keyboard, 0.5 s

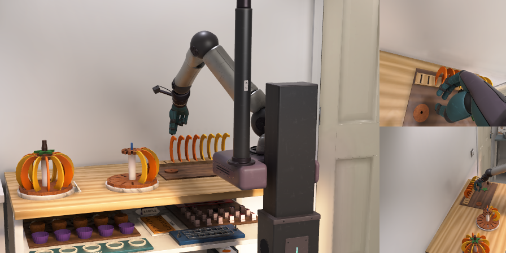R -71 455 2592, -15 99 -5, 6 6 100, 14, tips 15 32 124, 24 61 125, 7 62 125, -10 40 66, -22 39 60. Base. Camera 637, 0 17 99, 100 0 0

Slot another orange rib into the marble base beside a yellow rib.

> d31 f4 w78 i1 e33 x1
